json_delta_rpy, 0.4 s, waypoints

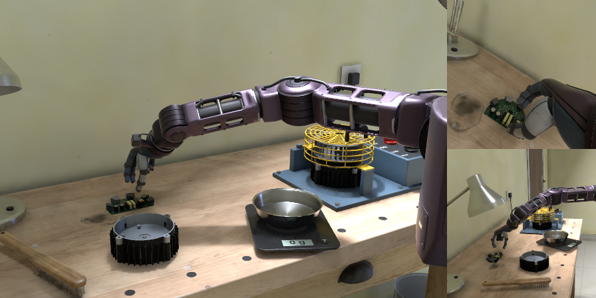R 718 -261 67, 22 12 -97, 71 -70 8, 37, tips 13 15 105, 20 64 105, 5 64 105, -9 33 56, -18 33 50. Camera 211 835 549, 25 -91 -32, -97 -26 0

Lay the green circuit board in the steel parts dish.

{"arm": {"position": {"x": 13.9, "y": -3.2, "z": -13.6}, "rotation": {"roll": -0.3, "pitch": -0.4, "yaw": -0.9}, "thumb": {"thumb_x": 0.0, "thumb_y": 0.3, "thumb_z": -0.4}, "index": {"index_x": 0.0, "index_y": -0.6, "index_z": -0.4}, "middle": {"middle_x": 0.0, "middle_y": -0.2, "middle_z": 0.0}, "ring": {"ring_x": -0.1, "ring_y": 0.1, "ring_z": -0.7}, "little": {"little_x": 0.3, "little_y": 0.0, "little_z": 0.3}}}
